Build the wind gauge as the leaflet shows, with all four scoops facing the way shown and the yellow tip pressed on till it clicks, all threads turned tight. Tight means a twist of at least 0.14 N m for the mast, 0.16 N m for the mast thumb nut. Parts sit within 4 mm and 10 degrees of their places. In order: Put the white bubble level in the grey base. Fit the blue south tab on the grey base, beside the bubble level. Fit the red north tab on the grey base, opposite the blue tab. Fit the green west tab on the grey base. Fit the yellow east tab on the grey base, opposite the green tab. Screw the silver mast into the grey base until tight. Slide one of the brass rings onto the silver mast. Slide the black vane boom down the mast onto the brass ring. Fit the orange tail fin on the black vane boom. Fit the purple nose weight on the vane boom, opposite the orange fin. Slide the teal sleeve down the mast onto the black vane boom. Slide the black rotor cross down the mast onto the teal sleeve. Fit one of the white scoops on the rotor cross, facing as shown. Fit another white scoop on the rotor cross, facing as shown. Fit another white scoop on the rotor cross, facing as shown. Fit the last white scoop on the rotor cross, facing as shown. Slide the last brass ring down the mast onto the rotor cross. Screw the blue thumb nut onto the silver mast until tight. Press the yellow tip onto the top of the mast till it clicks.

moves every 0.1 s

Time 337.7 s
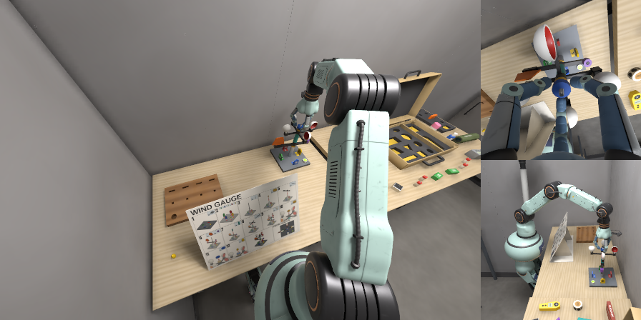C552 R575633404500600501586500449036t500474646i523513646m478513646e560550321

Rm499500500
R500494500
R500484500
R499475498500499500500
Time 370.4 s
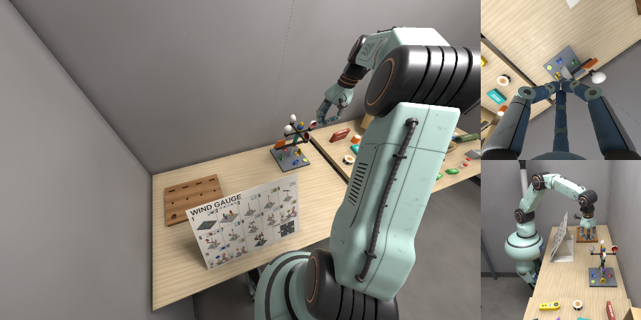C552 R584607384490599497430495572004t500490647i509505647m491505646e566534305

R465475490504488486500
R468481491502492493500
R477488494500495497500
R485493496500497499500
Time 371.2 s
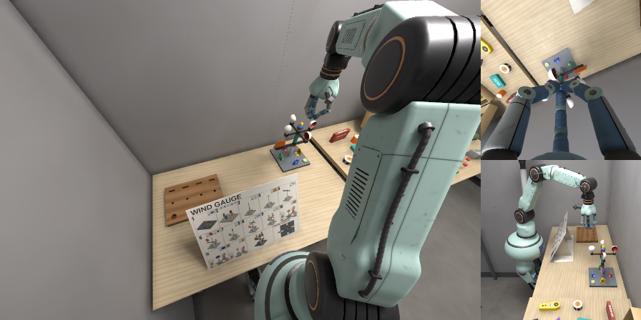C552 R571600380500600500422500563004t500490647i509505647m491505646e555525296

hold
hold
Rt500494500i505503500m495503500
Rt500482500i515509500m485509500
Rt500472500i525515500m475514500
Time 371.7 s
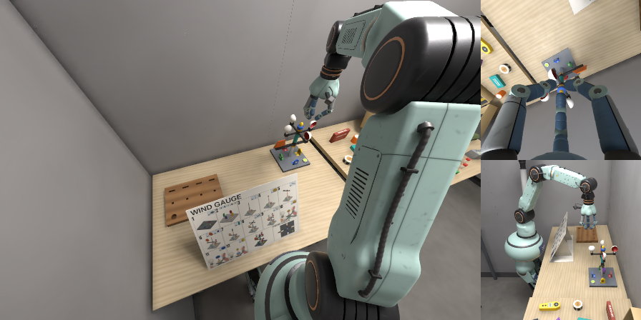C552 R571600380500600499422500563025t500478647i517510647m483510646e555525296

Rt500466500i531518500m469518500
Rt500469500i529517500m471517500
hold
hold
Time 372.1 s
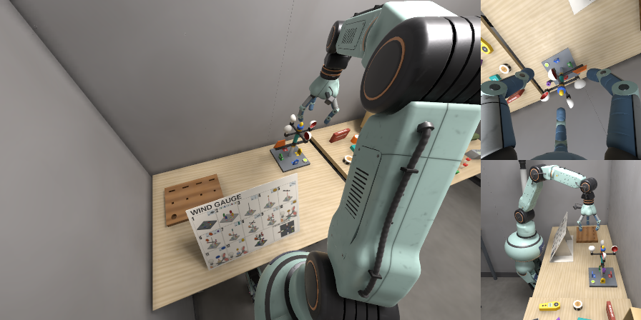C552 R571600380500600499422500563096t500444647i548528647m452528647e555525296

hold
hold
Rm499500500
hold
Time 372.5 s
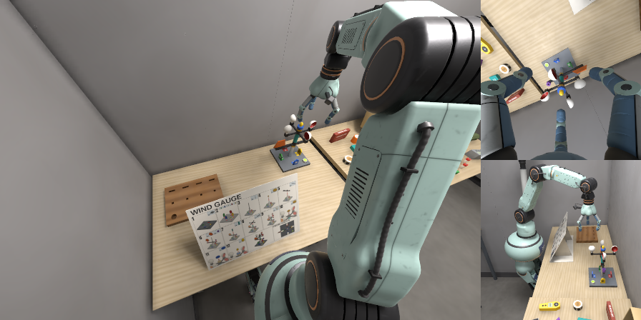C552 R571600380500600499422500563099t500442647i550529647m450529647e555525296

hold
hold
hold
hold
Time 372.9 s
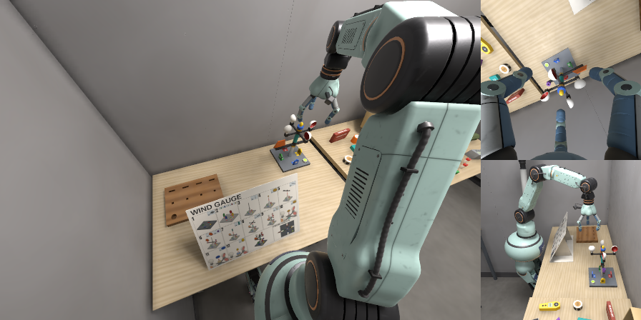C552 R571600380500600499422500563100t500442647i550529647m450529647e555525296

done
